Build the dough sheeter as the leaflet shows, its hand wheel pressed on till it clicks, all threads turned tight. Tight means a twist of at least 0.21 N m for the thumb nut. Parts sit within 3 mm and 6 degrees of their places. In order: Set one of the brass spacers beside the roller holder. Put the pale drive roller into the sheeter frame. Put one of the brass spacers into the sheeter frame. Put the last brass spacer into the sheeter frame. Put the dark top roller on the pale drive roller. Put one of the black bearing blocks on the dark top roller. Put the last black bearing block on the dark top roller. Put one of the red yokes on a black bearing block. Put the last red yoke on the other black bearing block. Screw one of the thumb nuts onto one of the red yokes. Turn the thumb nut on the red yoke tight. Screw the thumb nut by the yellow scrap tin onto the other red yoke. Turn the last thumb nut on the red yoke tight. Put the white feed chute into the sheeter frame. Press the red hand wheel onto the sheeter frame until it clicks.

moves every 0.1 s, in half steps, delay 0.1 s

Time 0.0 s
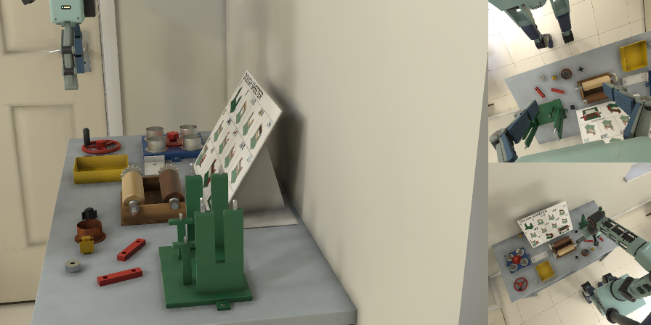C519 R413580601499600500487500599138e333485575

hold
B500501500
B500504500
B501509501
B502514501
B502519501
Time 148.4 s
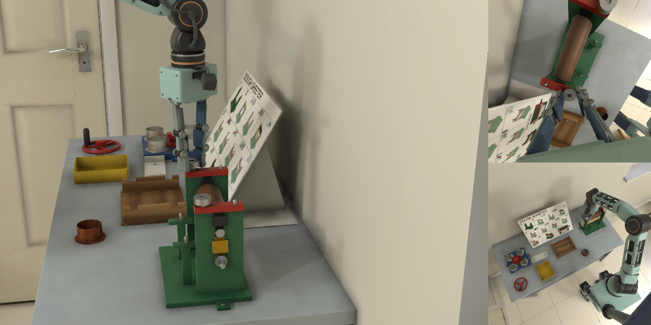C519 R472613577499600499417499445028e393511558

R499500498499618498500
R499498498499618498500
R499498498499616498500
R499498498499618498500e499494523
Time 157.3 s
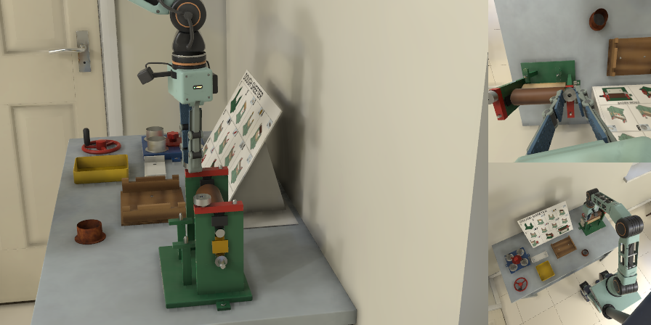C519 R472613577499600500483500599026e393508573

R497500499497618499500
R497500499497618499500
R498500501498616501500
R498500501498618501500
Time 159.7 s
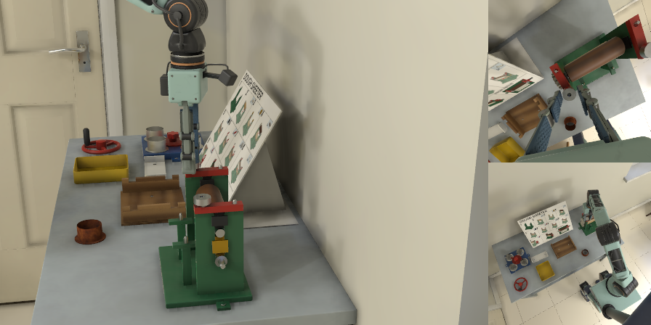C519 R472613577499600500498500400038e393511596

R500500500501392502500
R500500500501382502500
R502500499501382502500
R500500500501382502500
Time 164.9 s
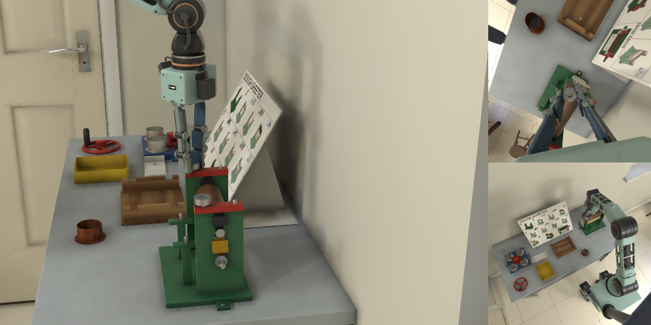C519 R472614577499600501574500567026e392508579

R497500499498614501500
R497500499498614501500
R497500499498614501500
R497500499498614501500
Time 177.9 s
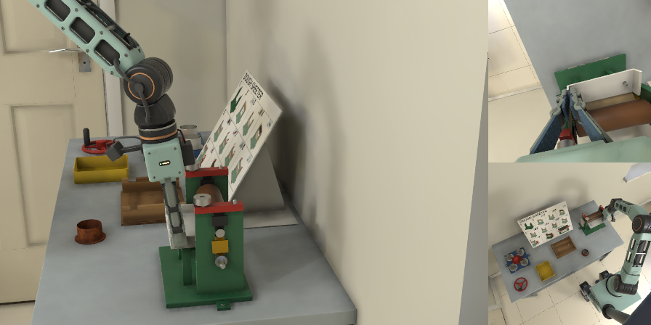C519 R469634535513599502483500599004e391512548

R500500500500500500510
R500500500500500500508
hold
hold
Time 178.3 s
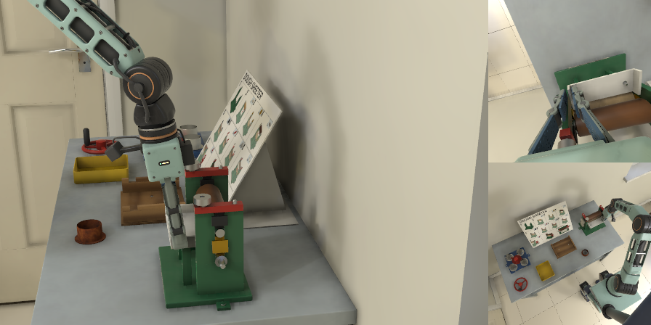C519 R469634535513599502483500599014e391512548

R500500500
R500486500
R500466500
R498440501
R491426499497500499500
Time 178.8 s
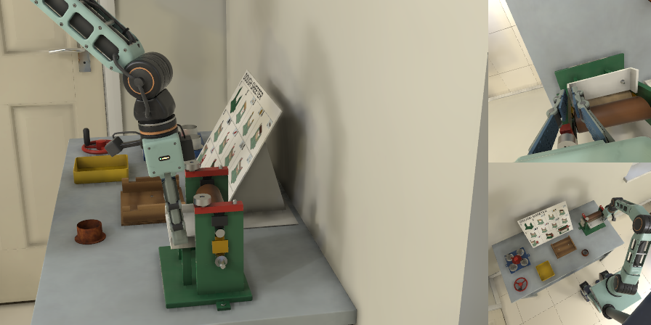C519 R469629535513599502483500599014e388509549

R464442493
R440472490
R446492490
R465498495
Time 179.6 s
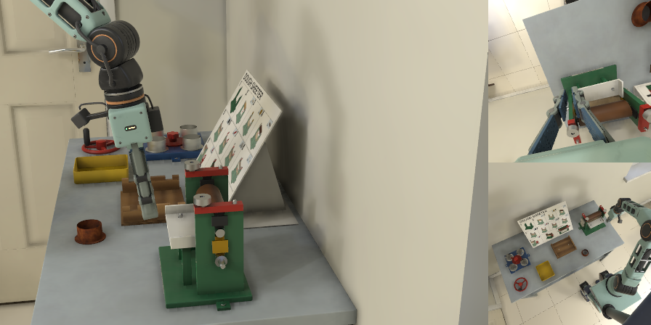C519 R457619533514599501483501599014e377500551

hold
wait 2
B500501500
B500505500
B500509500
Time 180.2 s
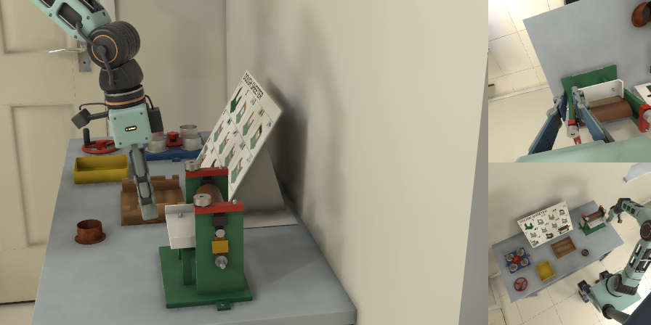C519 R456619533513599501483501599014e377500552

B500514500
B500519500
B500523500
B499527500
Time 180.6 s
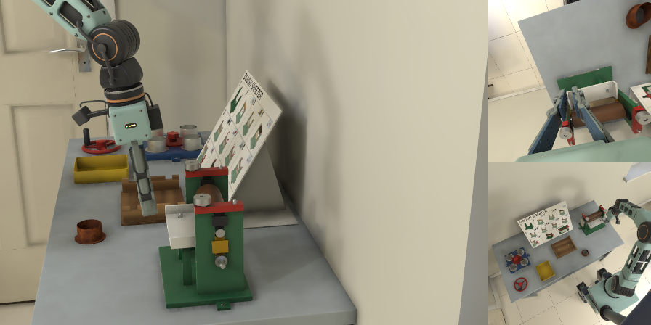C519 R455619539513599501483501599014e375500559

B499530499
B500533499
B500534500
R500500500 B499536500
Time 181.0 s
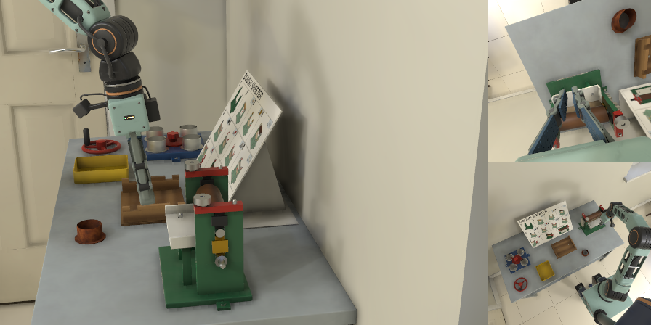C519 R453619552514599501483501599014e373500573

B499537500
B500537500
B500536500
B500536499
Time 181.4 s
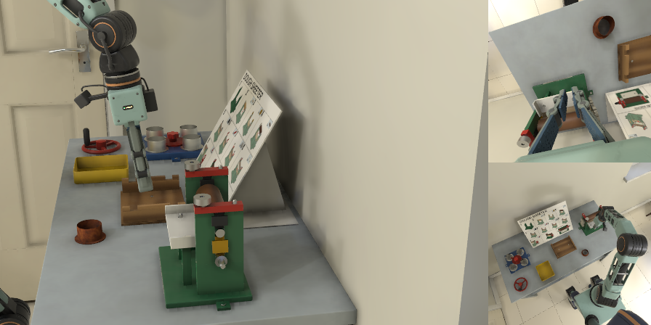C519 R450619568514599501483501599014e370500589

B499535499
B499532500
B500529500
B500525500
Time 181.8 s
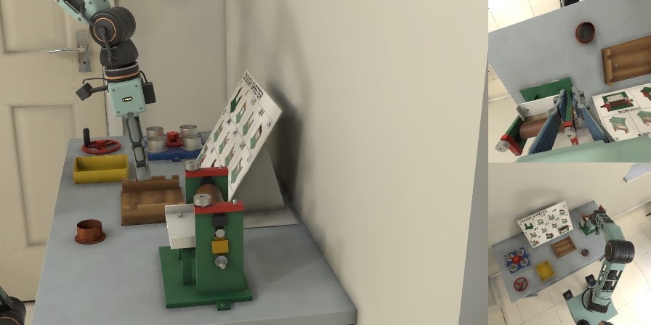C519 R447619583514599501483501599014e367500603

B500522500
B500518500
B500514500
B500509500
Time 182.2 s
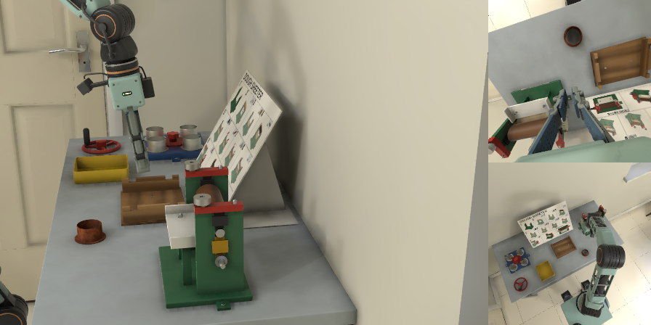C519 R446619591514599501483501599014e366500611

hold
hold
hold
hold
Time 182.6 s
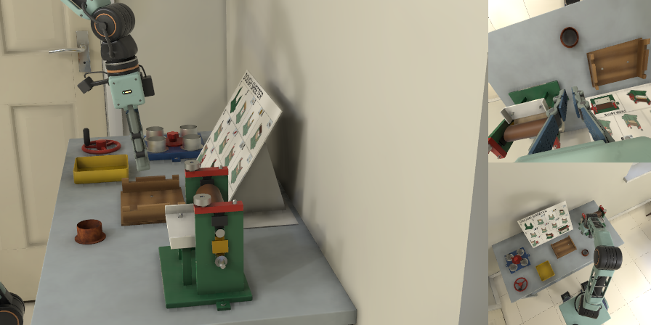C519 R445619593513599501483501599014e366500611

hold
R495502516501500502534
R488504535499502504500
R480508561499502509500
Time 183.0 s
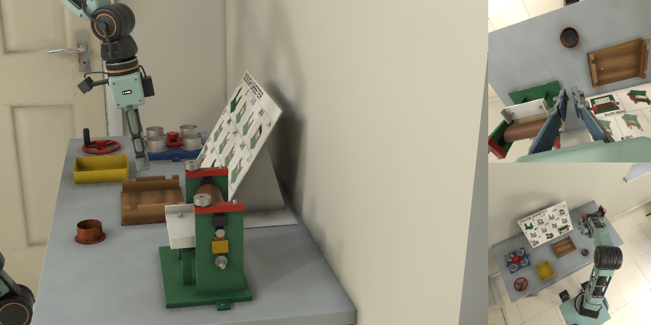C519 R445619595512599501484501599019e366500613

R474510584500504513500
R469512598500504515500
R467512607499504517500
R465512612499504517500
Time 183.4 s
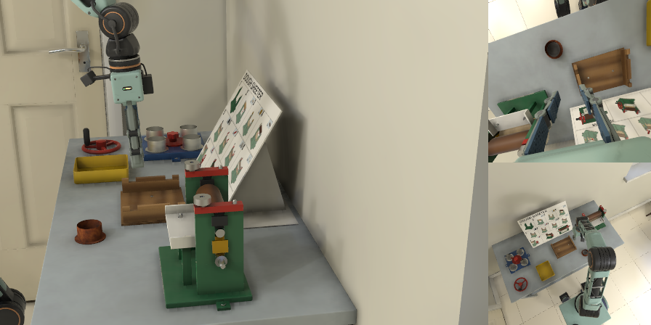C519 R438621613503600500486500599048e367498622

R465514612501504516500
R463514608501504516500
R465514608501504516500
R466514610501506516500
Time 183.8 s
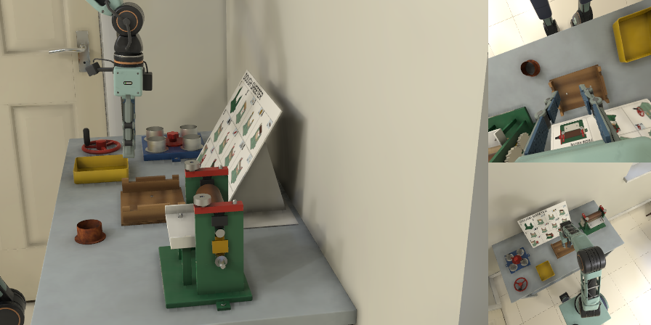C519 R430624637491600499489500599048e370499632

R465514612501506516500
R465514612501504516500
R465512612501504516500
R464514610501504516500
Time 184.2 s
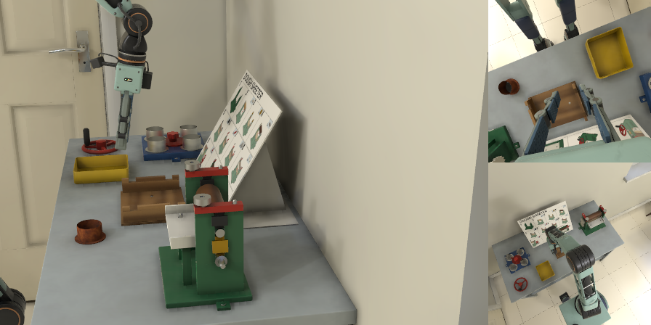C519 R423627662479598500493499600048e375502641

R466514610501504516500
R466514610501504516500e531530538
R464512610501506516500e530534541
R464512610501506516500e527536546
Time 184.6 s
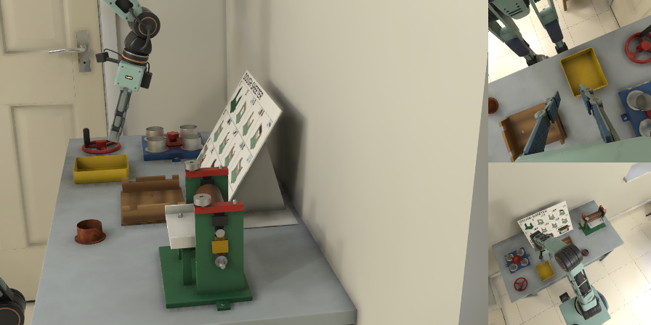C519 R415630685467594500497499600048e381509651

R464514610501504516500e527540550
R466514610500504515500e527544550
R465514612501506516500e523548553
R462512611501506516500e522552556
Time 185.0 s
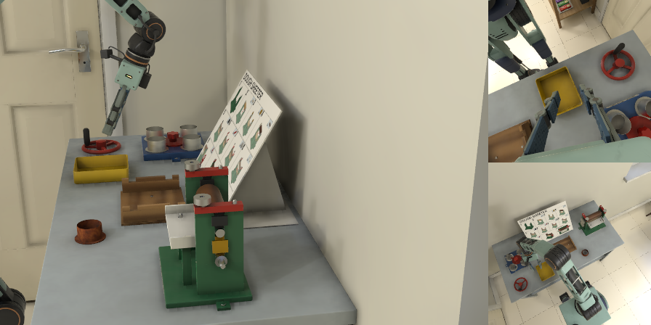C519 R407633710455590501500499600048e387519663

R462514611501504516500
R465514612501504516500
R466514610500506515500
R467512601502506514500
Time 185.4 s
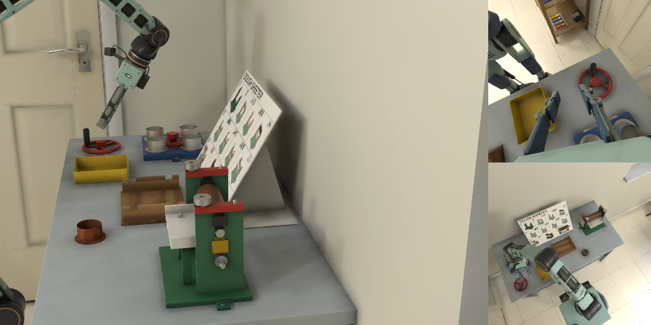C519 R399635733444583502503500600048e390532676

R471512585502504512500
R483518552502502508500
R493520523
R500514506
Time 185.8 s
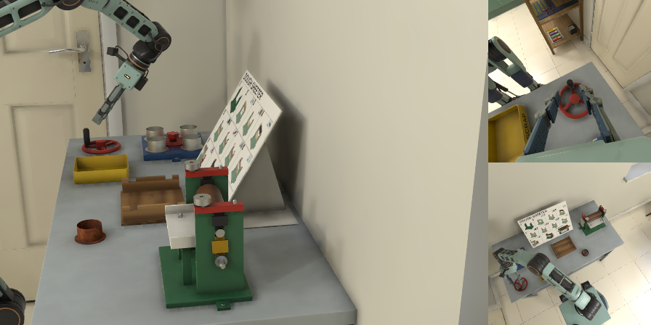C519 R393639749438579503505500600048e391543684

R501506502500502500500
hold
hold
R500500500
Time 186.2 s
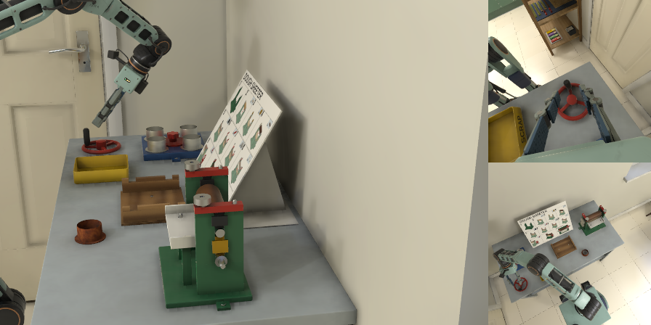C519 R393640749438579504506500600048e391543684

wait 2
R497512497
R494526494
R494540494
R497548497
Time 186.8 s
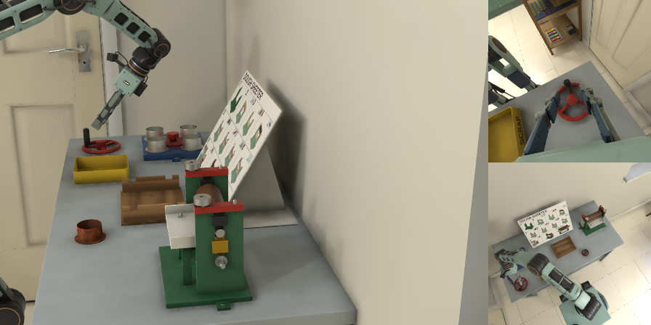C519 R392644748438579504506500600048e391545685

R497550499
R500544500
R500534500
R500522500
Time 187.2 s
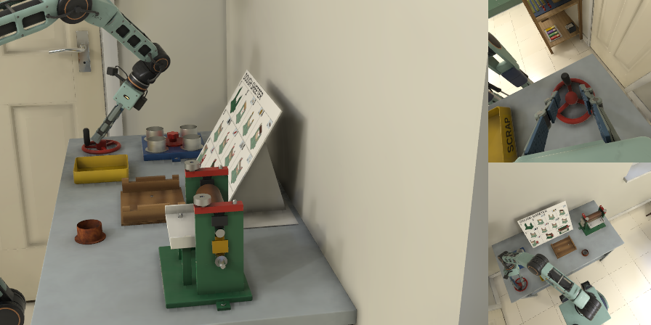C519 R392654748438579504506500600048e393551686

R500512500
hold
hold
R500500500500500500460
R500500500500500500460
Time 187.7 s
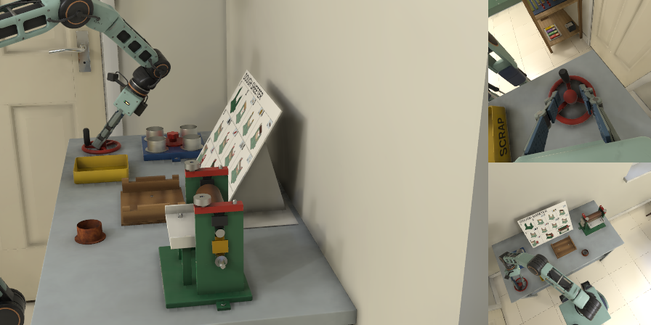C519 R392656748438579504506500600048e393552686

R500500500500500500460
R500500500500500500460
hold
hold
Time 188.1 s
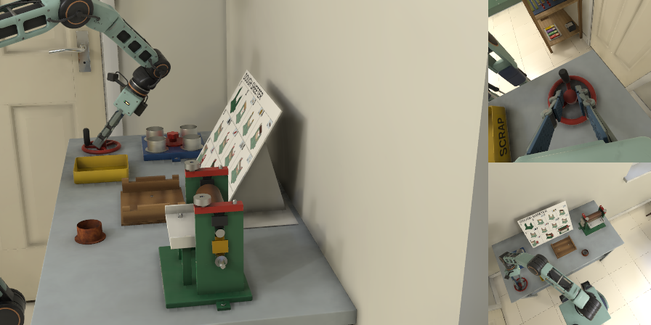C519 R392656748438579504506500600029e393552686

R500496500
R500484500
R500466500
R498442501
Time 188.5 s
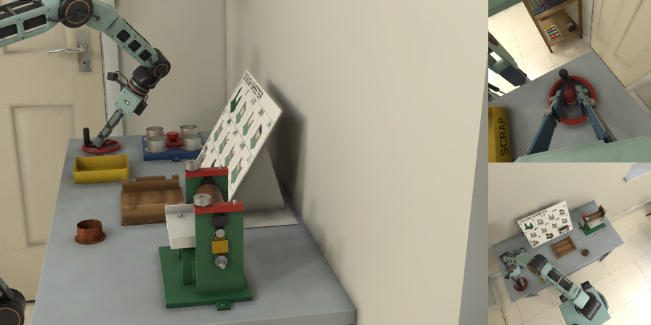C519 R392654748438579504506500600029e392549686

R498422501
R500416500
R500424500
R500442500
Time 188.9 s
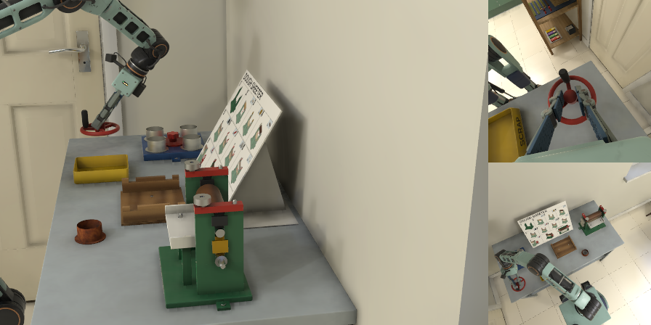C519 R392638748439579504506500600029e389539683

R500464500
R502482499
R500494500
R500498500
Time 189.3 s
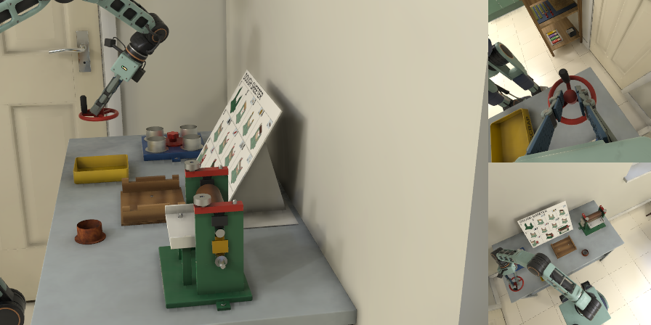C519 R392631748438579504506500600029e389536682

R500498500
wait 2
B500499500
B500498500
B500495500
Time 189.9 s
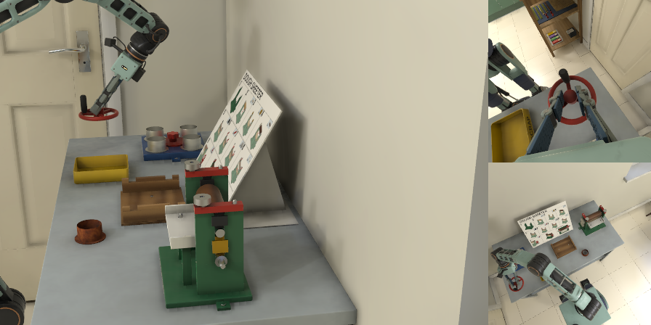C519 R392631748438579504506500600029e389536682

B500493500
B500490500
B500488500
B500485500
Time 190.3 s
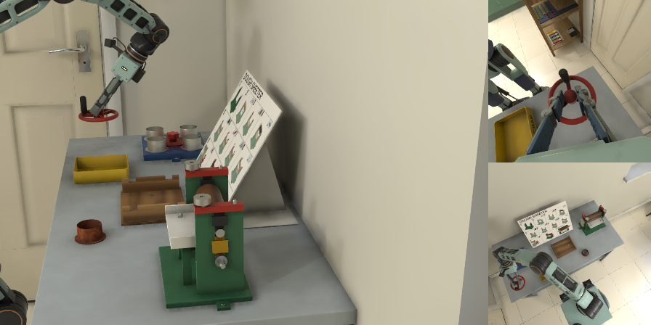C519 R393631744438579504506500600029e389536678

B500483501
B500481501
B500479500
B500476500
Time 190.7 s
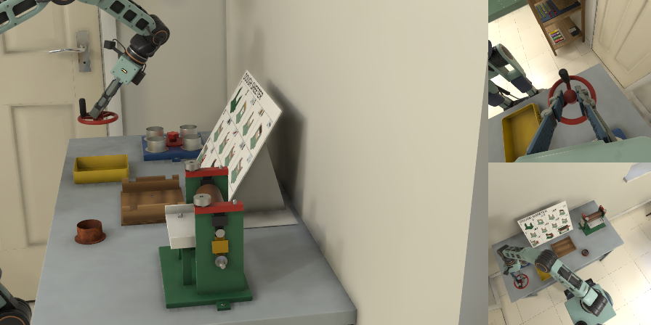C519 R394631736438579503506500600029e391536670

B500474500
B500473501
B500471501
B500469500
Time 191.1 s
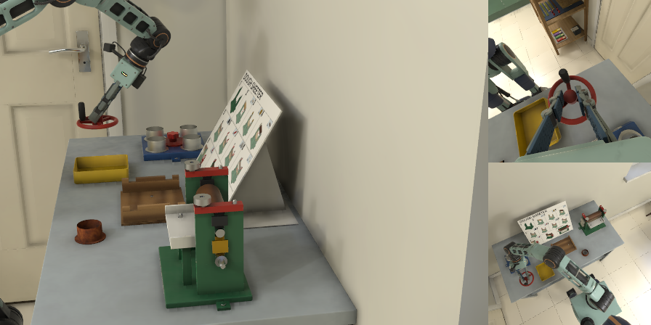C519 R396631724438579503506500600029e393536659

B500468500
B500466501
B499465501
B499463500
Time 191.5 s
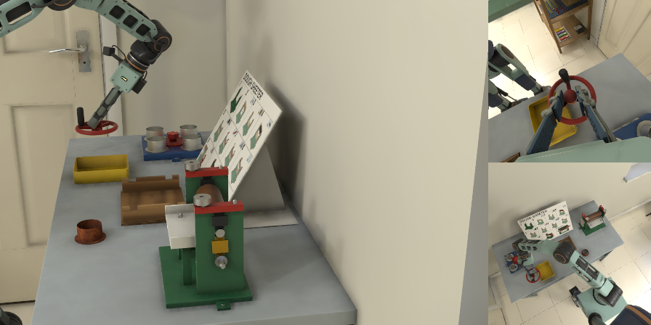C519 R398631710438579503506500600029e395536644

B500462500
B500462501
B500461501
B500461501
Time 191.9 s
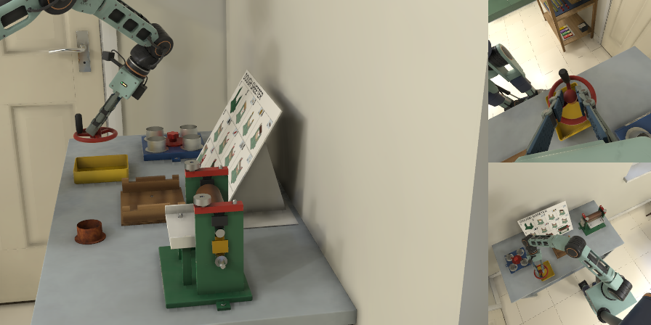C519 R401631694438579503506500600029e397536628

B500460500
B500460500
B500461501
B500459501
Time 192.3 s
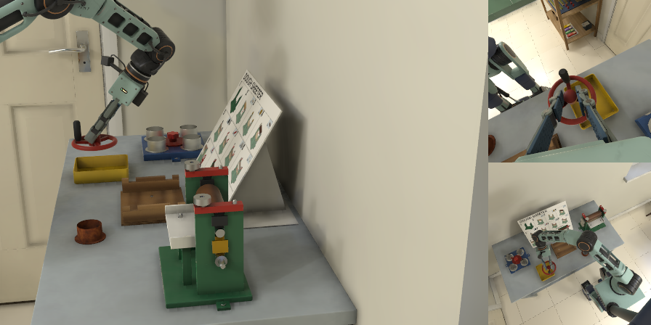C519 R403631677438579503506500600029e400536611

B500459501
B500461500
B500461500
B500461501
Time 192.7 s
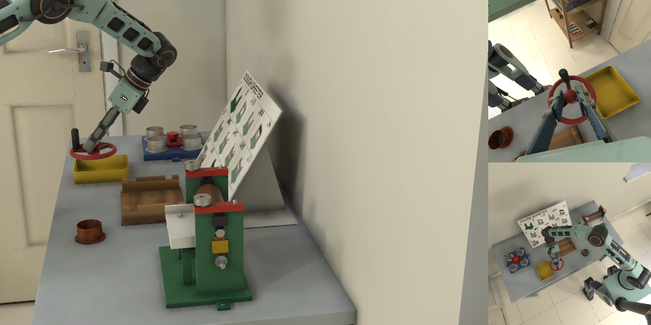C519 R406631660438579503505500600029e403536594

B500463501
B499463501
B499465500
B500466500
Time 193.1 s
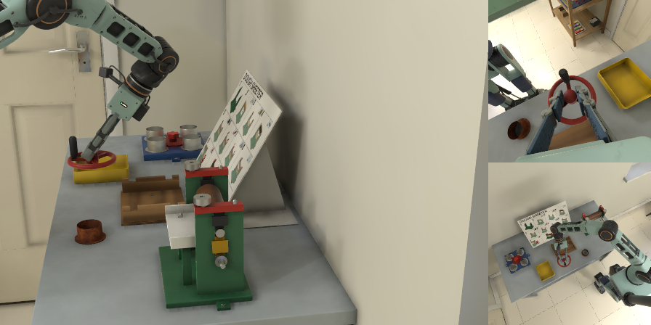C519 R409631644438579503505500600029e406536578

B500468501
B500470501
B500470500
B500472500
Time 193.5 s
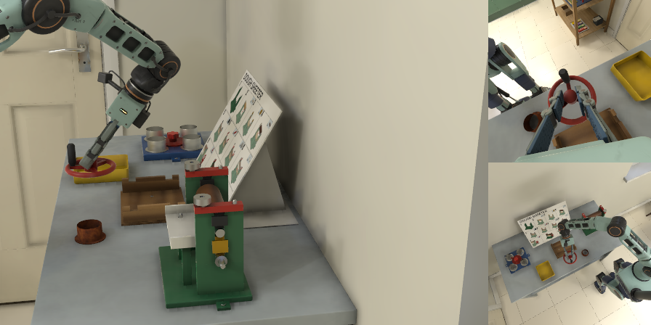C519 R411631631438579503505500600029e408536565

B500474501
B500476501
B500478500
B500481500
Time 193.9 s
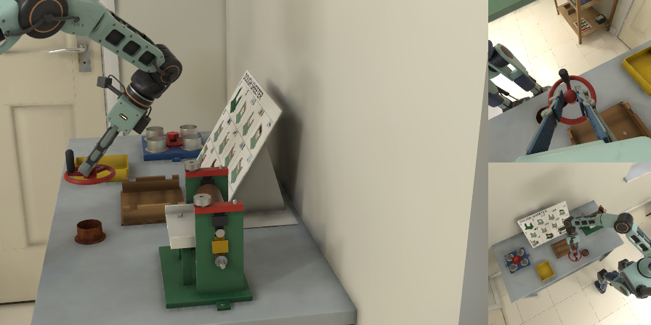C519 R413631620438579503505500600029e410536554

B500483500
B500485500
B500487500
B500490500
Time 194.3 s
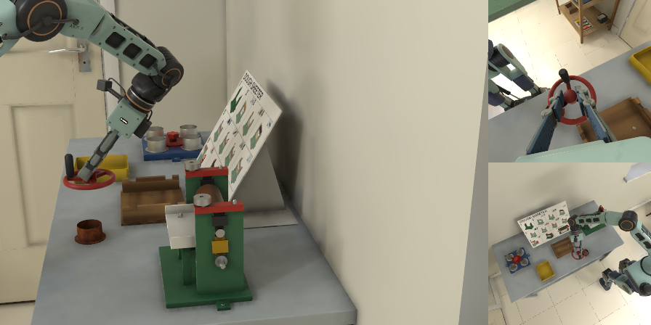C519 R414631614438579503505500600029e411536548

B500492500
B500494500
hold
hold
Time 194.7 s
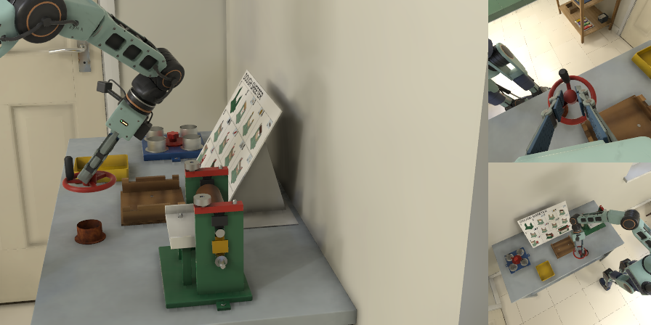C519 R414631611438579503505500600029e412536545

hold
hold
hold
R501498483505494496500
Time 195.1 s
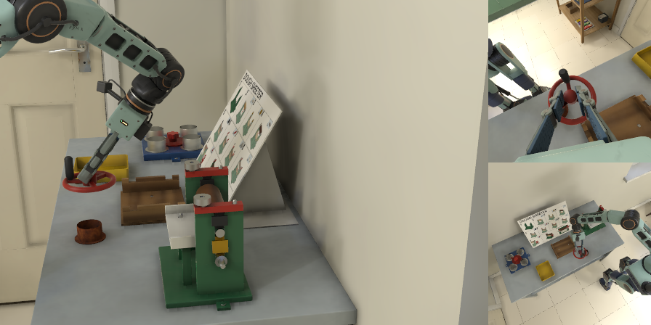C519 R414631611438579503505500600029e412536546

R502496461513486489500
R503492432521478481500
R504492408527470472500
R505490391534464468500
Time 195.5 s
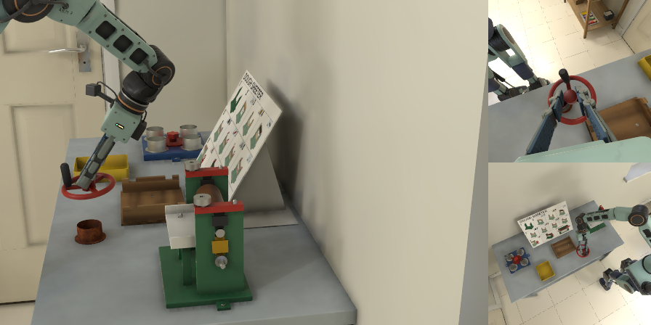C519 R415631598449586507488485598029e409521533

R505490385536460467500
R506492382536458467500
R512492381536458467500
R521492382534458468500
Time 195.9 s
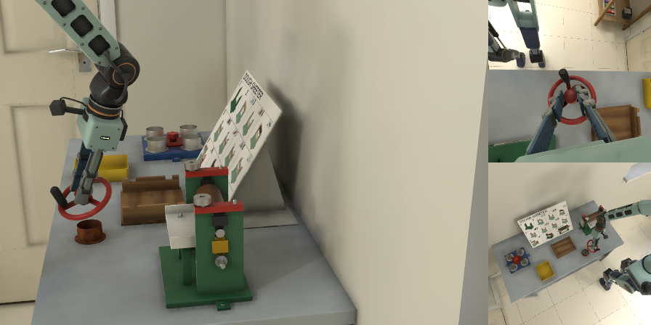C519 R417629573469593521455466583029e399503509

R532492385534458468500
R544492389534460468500e474488380
R557492391536460467500
R568492398534462468500
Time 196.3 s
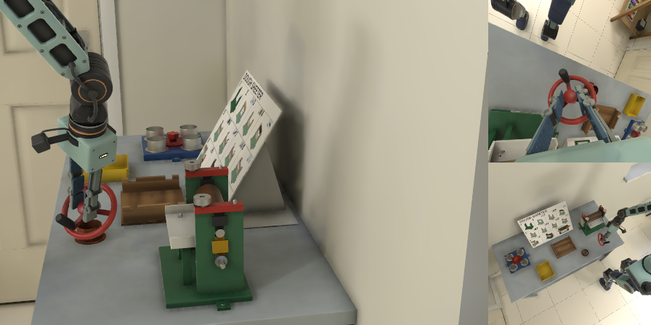C519 R427627549483591539424463554029e392499483

R575492407533464471500
R581492413531466471500
R587494417529468472500
R589494419529470472500
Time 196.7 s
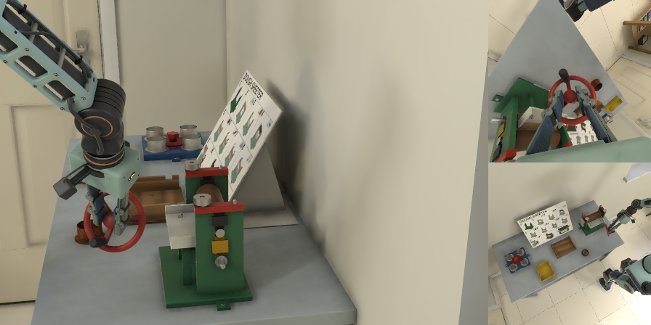C519 R444625530490582557407472523029e394511456

R588494421529470474500
R589494419529470472500
R589496423529470472500
R579506431526472475500
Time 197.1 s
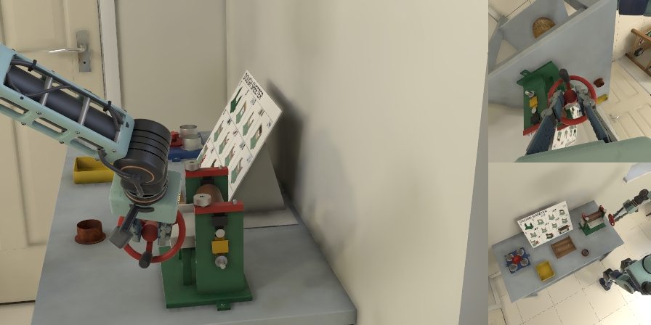C519 R464624513490569572401489496029e398533439

R569520440522476478500
R547540468513488487500
R528554495
R525548511499500498500
